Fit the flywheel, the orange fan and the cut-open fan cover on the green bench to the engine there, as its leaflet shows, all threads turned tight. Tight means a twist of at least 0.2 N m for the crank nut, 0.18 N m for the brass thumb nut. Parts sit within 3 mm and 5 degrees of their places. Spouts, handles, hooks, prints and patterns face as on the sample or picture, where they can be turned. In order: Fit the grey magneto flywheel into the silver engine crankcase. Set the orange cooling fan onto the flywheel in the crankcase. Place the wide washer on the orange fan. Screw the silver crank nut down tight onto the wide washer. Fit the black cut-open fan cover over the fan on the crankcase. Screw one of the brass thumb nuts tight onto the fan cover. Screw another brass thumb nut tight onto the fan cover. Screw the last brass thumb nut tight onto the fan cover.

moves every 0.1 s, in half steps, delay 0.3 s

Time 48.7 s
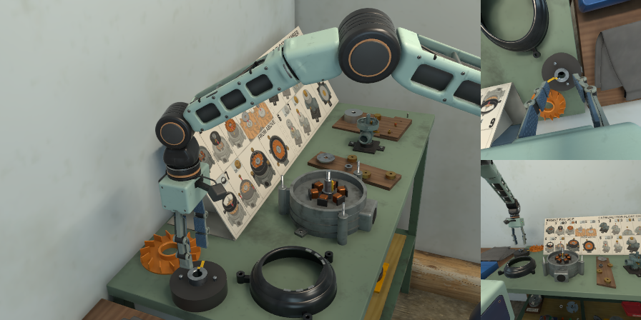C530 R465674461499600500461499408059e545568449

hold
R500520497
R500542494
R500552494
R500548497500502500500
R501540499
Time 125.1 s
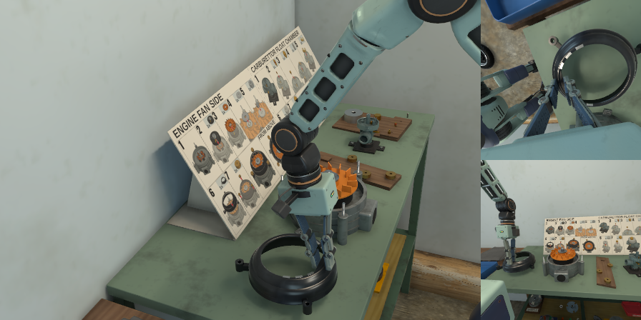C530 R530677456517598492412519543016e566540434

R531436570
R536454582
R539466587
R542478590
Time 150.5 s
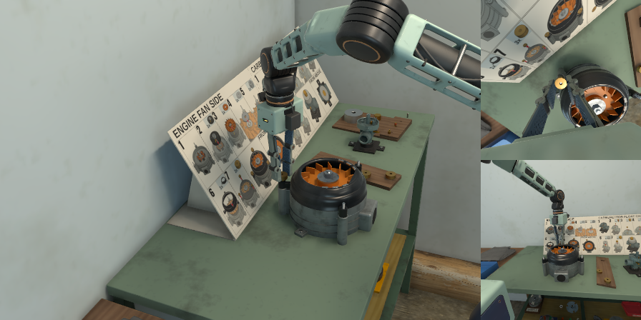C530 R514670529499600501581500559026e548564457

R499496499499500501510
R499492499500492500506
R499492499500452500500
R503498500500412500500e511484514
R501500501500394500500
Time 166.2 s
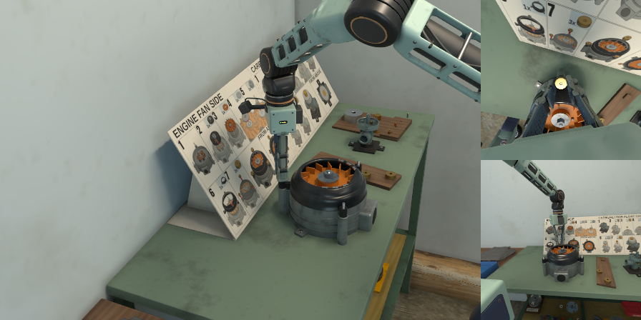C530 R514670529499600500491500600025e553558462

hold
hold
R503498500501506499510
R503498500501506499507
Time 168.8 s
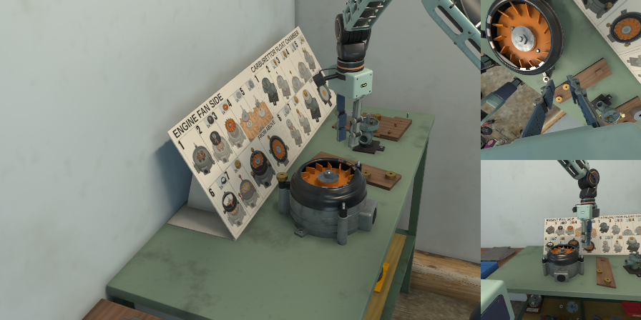C530 R561662553500600500444499583033e573544481

R525570512501482499500
R508550506
R503526500
R501508501501500501500
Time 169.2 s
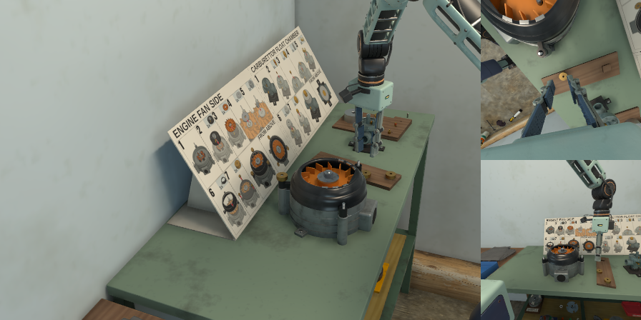C530 R574676560500600500426500567033e576550493

hold
R500498500
hold
hold
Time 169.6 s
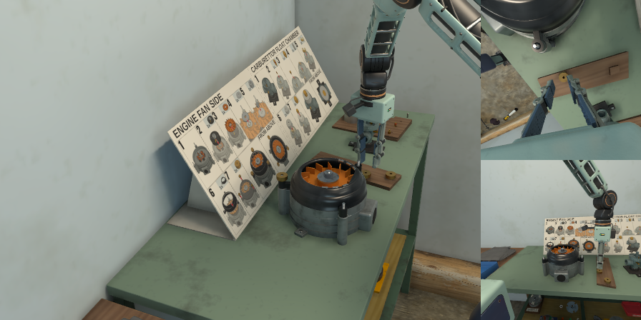C530 R575683561500600501424499565033e576553497

R496514507500500500507
R493528510
R493538507
R494536503
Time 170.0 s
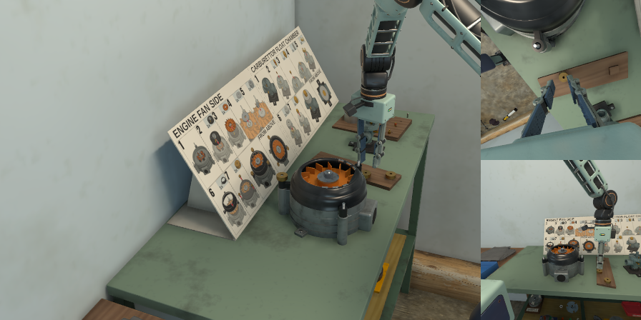C530 R575683561500600501424499565033e576554497

R499532501
R501524501
R501512499
hold
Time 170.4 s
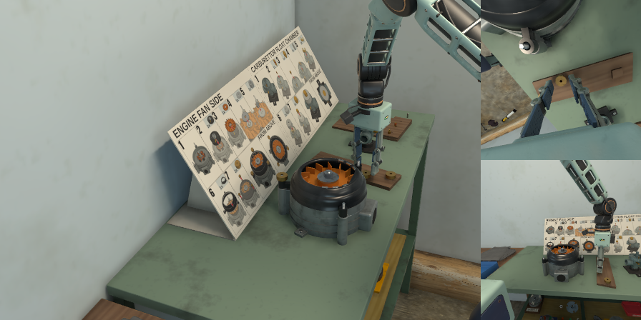C530 R574690562500600501424499565040e575558500

hold
R500500500
R500500500499500501473
hold
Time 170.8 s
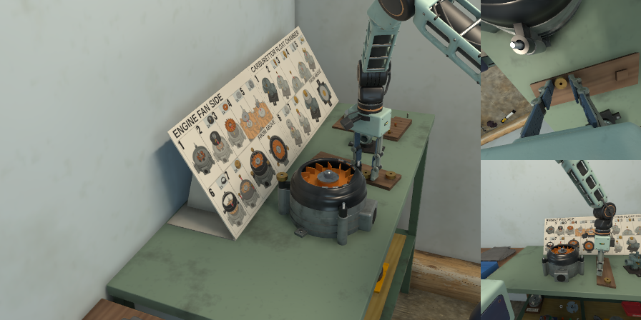C530 R574693562500600501424499565040e575560501

hold
hold
hold
hold
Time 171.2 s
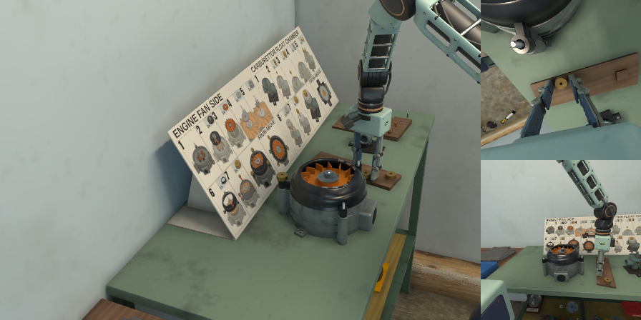C530 R574693562499600501424499565040e575560502

hold
hold
hold
hold
hold
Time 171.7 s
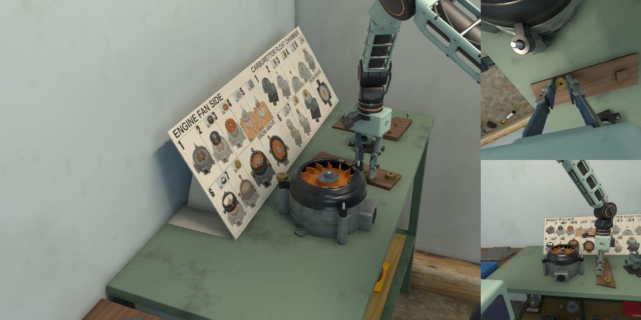C530 R574693562499600501424499565026e575560502

hold
R500484500
R500466500
R500442500500496500500
R499426499500492497500e502462468
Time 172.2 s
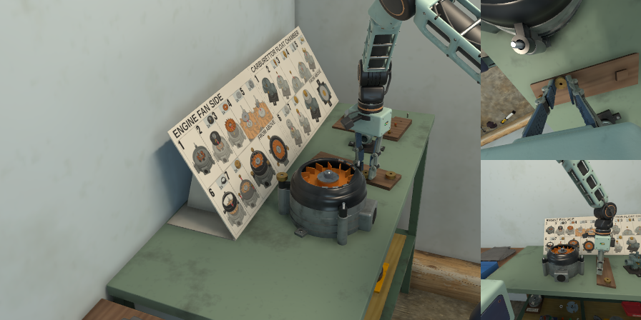C530 R574693562499600501424499565026e575560502

R496428493499482499500e505460465
R490442484500472500500
R489452477500466500500
R484456468500464500500
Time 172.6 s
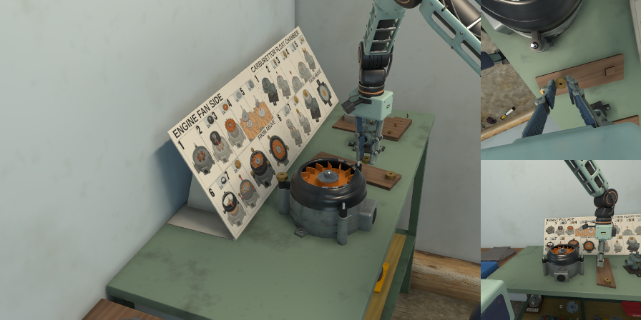C530 R574679562500600501421499561026e576553497

R481464463499466499500
R480470458499466499500
R477474456497466500500
R477478456499468501500
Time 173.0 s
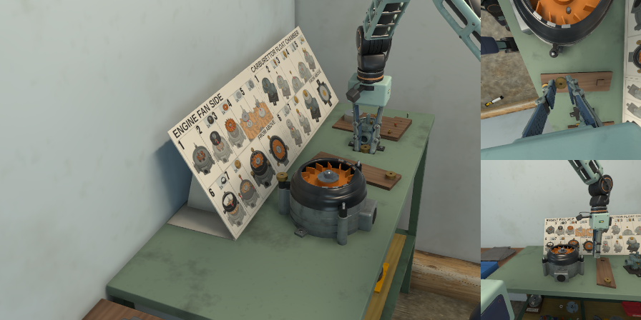C530 R570668555500600501407499537026e580543488

R480484458500472500500
R483492464500476500500
R488508476499484499500
R495520489497484500500
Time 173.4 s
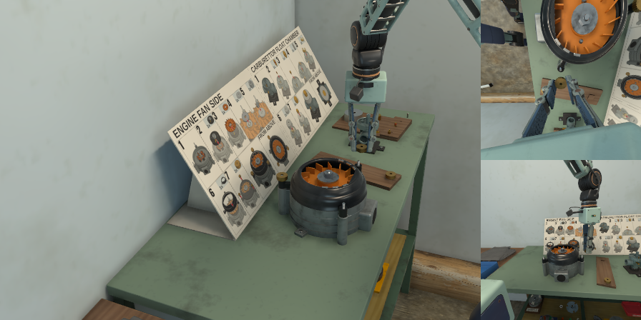C530 R566664547499600501401499516026e582538482

R497516497499452501500
R500506500501414501500
R500500500501398501500
R500498500500396500500
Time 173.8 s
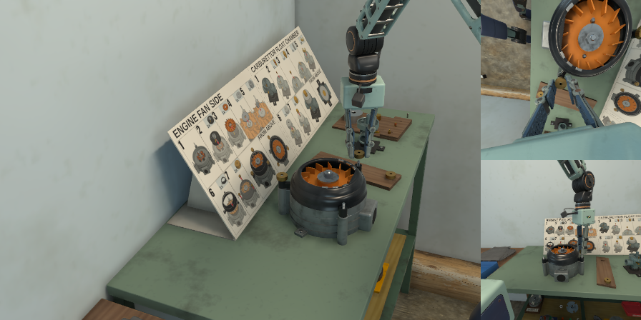C530 R564666542500600500400500492026e583537481

R500500500500396500500
R500500500500394500500
R500498500500394500500
R499498501500394500500
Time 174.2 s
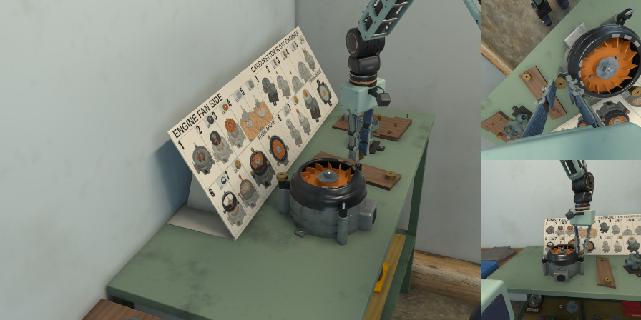C530 R564666542500600501428500431026e588535484

R500500500500394500500
R501500501500402500500
R500500500500438500500
hold
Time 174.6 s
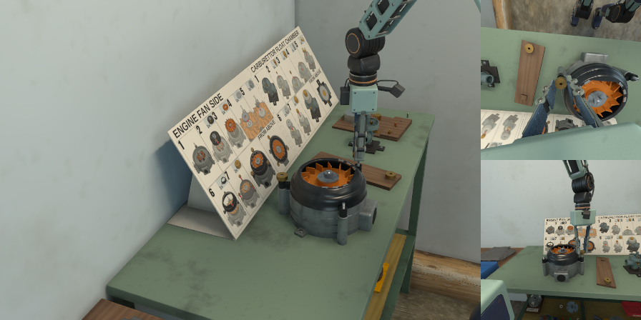C530 R564666542500600501510501400026e596534489

hold
R500500500500500500500
hold
hold
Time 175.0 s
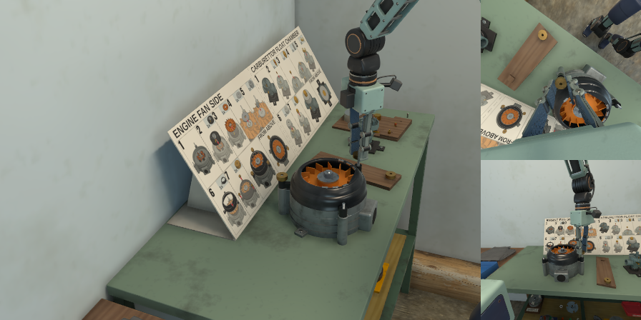C530 R564666542500600501536501407026e598534490

R503502500
R503504500
R501506501
R500508500
R500510500
R500510500
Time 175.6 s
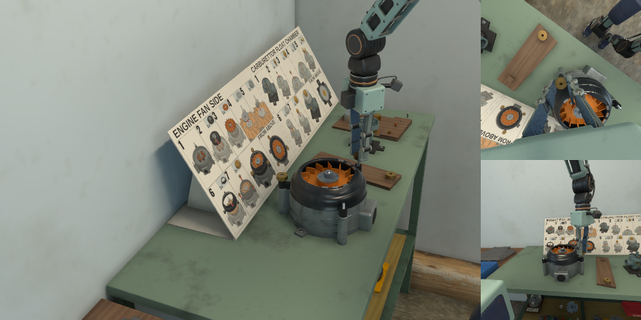C530 R564667542500600501537501407026e598534490

R500510500e491504503
R500508500e491504503
R500508500e494504503
R500508500
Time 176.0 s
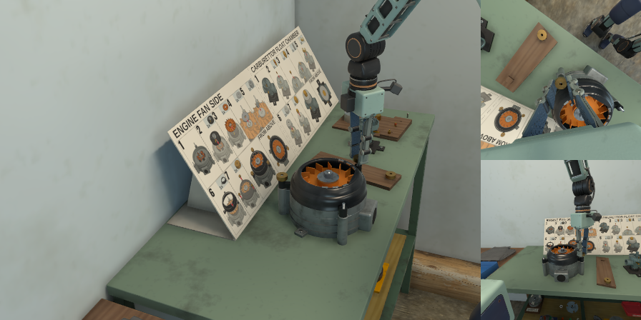C530 R564669542500600501536501407026e597535491

R500500500
hold
hold
hold
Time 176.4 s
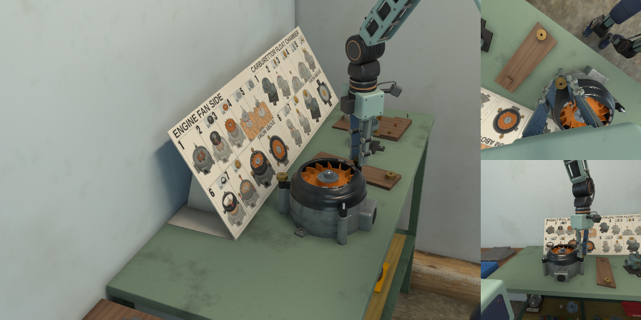C530 R564670542500600501536501407026e596536492

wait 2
R500500500500542500500
R500502500500586500500
R500502500500602500500
R500502500500602500500
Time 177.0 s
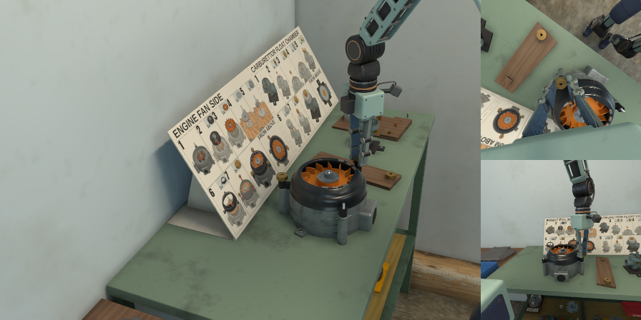C530 R564670542500600500533501406026e596536492

R500502500500604500500
R500502500500604500500
R500502500500604500500
R500502500500604500500
